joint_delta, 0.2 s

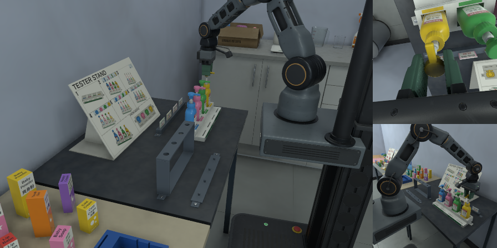R joints 35 27 101 0 51 149, 440 -265 202, 0 0 -100, 7 100 0, 25. Torso joints 545. Base. Camera 229 1121 609, 19 -88 -44, -97 -22 2

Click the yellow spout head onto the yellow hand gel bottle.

R499510503495489499492 B500500500
